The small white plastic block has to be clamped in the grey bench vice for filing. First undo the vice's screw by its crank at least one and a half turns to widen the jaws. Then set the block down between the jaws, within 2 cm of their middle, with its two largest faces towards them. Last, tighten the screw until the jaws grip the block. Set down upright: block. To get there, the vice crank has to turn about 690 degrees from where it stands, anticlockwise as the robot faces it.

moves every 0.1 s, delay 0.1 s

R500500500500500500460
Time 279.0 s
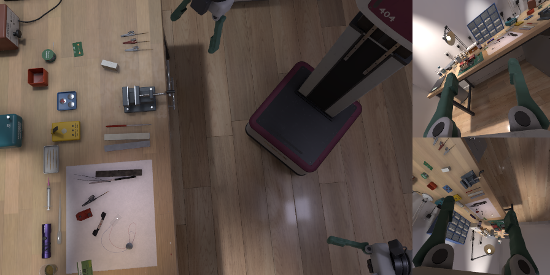C579 R493687353466590473574508433100e510615422 L575721220400509497500531595100e660694272

R499501498498501499460
R497502495496503497460
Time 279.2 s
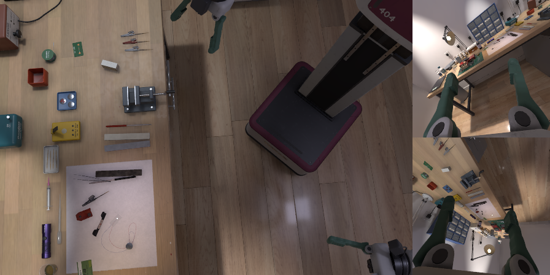C579 R493687352467590473574507433100e510615422 L575721220400509497500531595100e660694272

R494502492493505494500
R491503489489507492460
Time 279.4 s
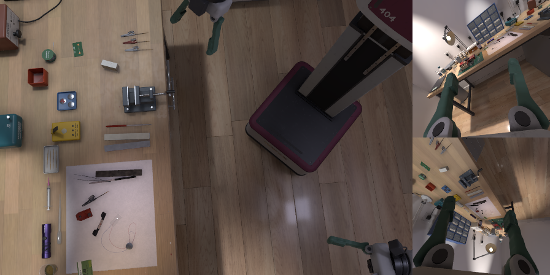C579 R492688350469590469571500430090e510617423 L575721220400509497500531595100e660694272

R489503487487509491460
R488502487486509492460
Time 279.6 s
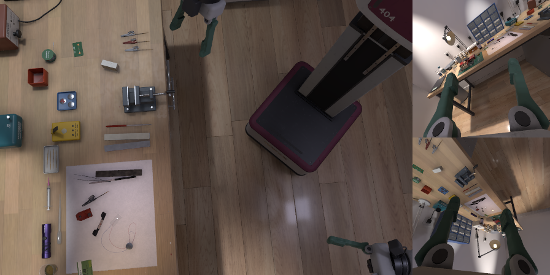C579 R489689348473589463566489426073e510619424 L575721220400509497500531595100e660694272

R488502488486509492460
R488501489486510492464
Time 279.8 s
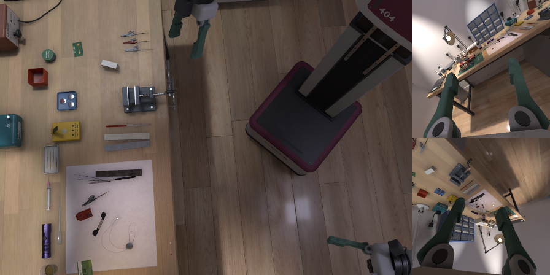C579 R487689345476586455560477423055e510621425 L575721220400509497500531595100e660694272

R489500490486510492500
R490500491486509492500
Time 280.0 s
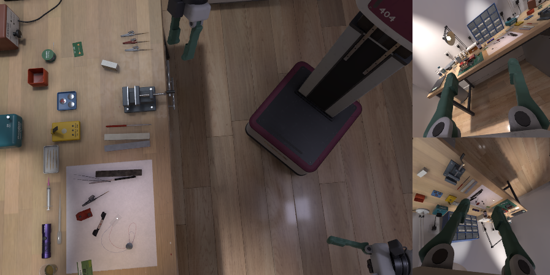C579 R484689343477582448552465422037e510625426 L575721220400509497500531595100e660694272

R491501492485509492500
R492500493485509493500
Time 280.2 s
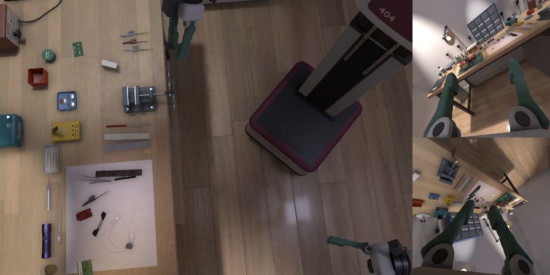C579 R482689341478577440544453423028e511629428 L575721220400509497500531595100e660694272

R492499494486510493500
R492499495486510493500
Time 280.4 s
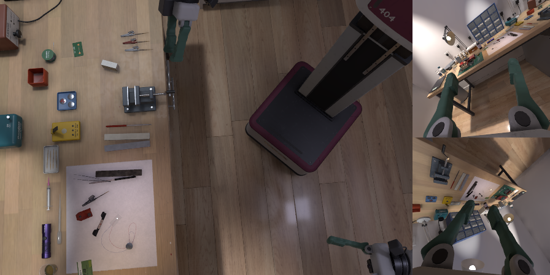C579 R480689340478572434535443426028e512632430 L575721220400509497500531595100e660694272

R493499496485510493500
R494499497485510494500
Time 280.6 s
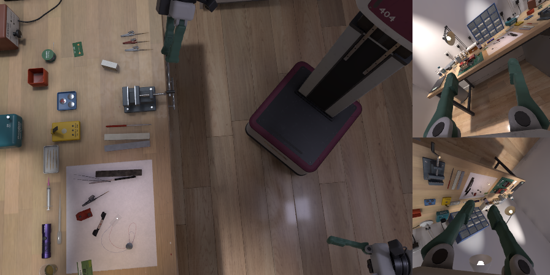C579 R478689339476565428526433431028e514636432 L575721220400509497500531595100e660694272

R494499498486510494500
R494499499486511494500
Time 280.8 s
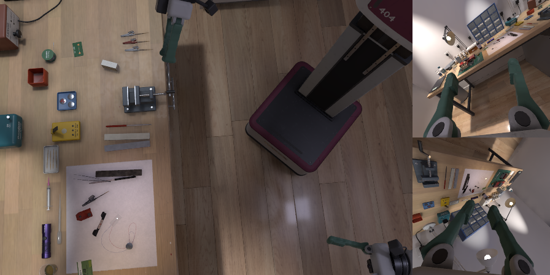C579 R477689339473558423518425437028e516641433 L575721220400509497500531595100e660694272

R494499500486511495500
R495498501486511495500
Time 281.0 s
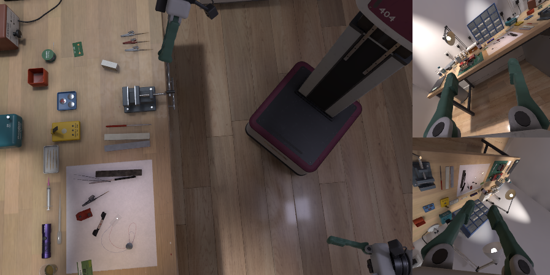C579 R476688339469551420510418444028e518646435 L575721220400509497500531595100e660694272

R495498501485511495500
R496499502486511495500
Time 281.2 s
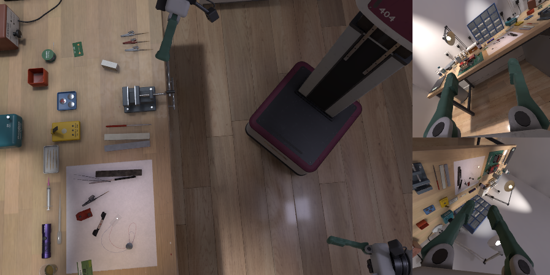C579 R474688339464543417502412453028e521651436 L575721220400509497500531595100e660694272

R496499503486512495500
R496499503486512495500
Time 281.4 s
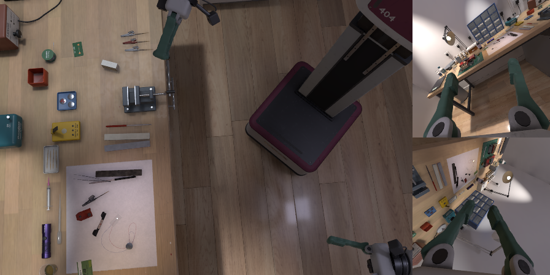C579 R474688340458536417495407463028e524657437 L575721220400509497500531595100e660694272

R496498503486512495500
R497498504486512495500
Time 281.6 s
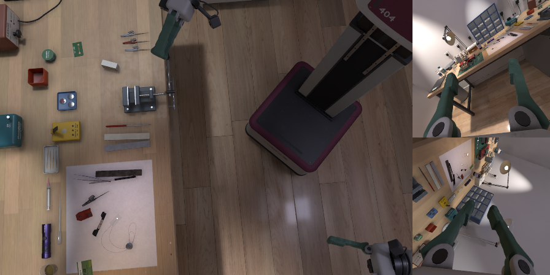C579 R473687340451529418488404474028e528663438 L575721220400509497500531595100e660694272

R497498504486511495500
R497499504487511495500
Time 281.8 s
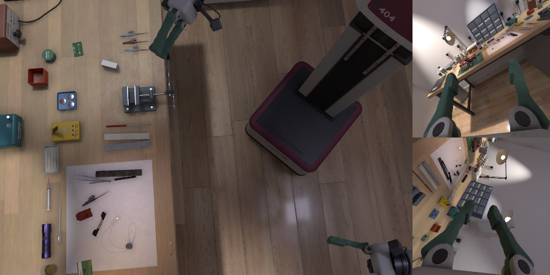C579 R472687341445522419482403485028e532669437 L575721220400509497500531595100e660694272

R497499505487511495500e521529493
R498499505487511494500e520525493
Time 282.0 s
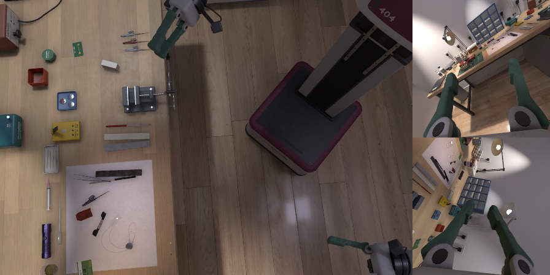C579 R471687343439516423478403497028e537675436 L575721220400509497500531595100e660694272

R498499505487511494500e513516494
R497499505486511494500
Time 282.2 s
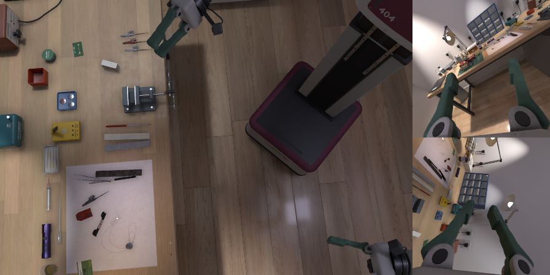C579 R471687344433512427474404509028e540679434 L575721220400509497500531595100e660694272

R497499505486511493500
R497499505487511493500
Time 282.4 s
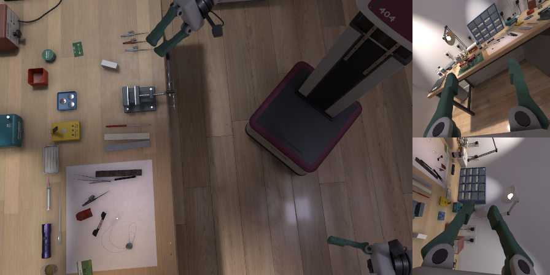C579 R470687345428508432470407522028e543683432 L575721220400509497500531595100e660694272

R498499504487512493500
R498500504487512493500
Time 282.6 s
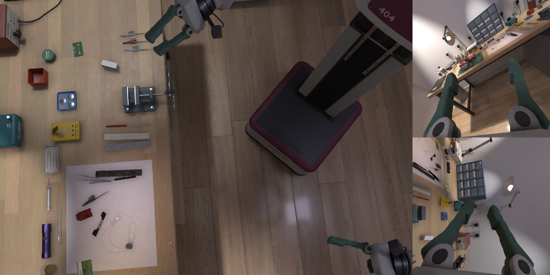C579 R470686346422505438468412534028e548689428 L575721220400509497500531595100e660694272

R498500503488511493500
R498500503488511492500
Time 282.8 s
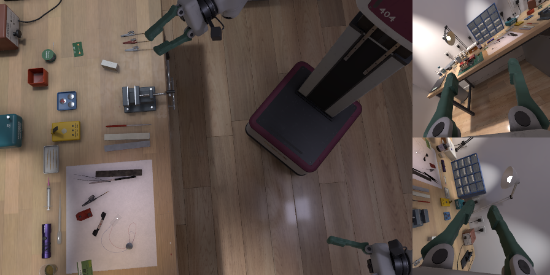C579 R469686346417504444466417544028e552694423 L575721220400509497500531595100e660694272

R499500503488512491500
R500500502488512491500
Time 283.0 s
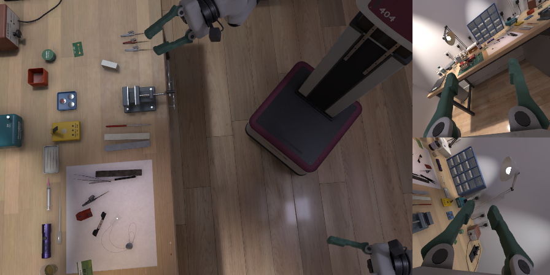C579 R469686347413505451465424555028e555698418 L575721220400509497500531595100e660694272

R501500501488511491500
R501500500489511491500
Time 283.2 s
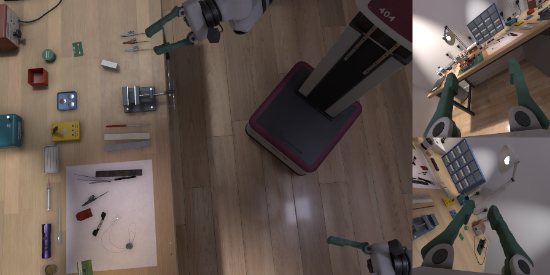C579 R469686347409506458465432565028e558702412 L575721220400509497500531595100e660694272

R502500500489511490500
R503499499489511489500
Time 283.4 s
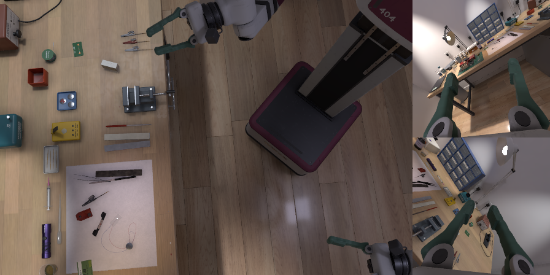C579 R470686347407510465466441573028e560705405 L575721220400509497500531595100e660694272

R504499499489511489500
R505500498490511488500
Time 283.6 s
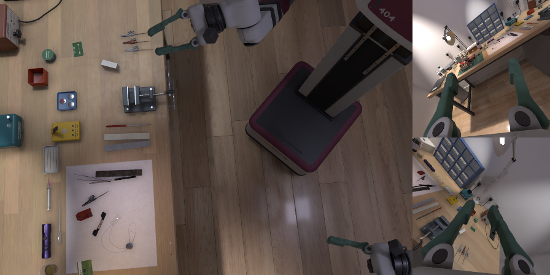C579 R470686347405515472468450581028e562707397 L575721220400509497500531595100e660694272

R505499498490510488500
R506499498490510488500
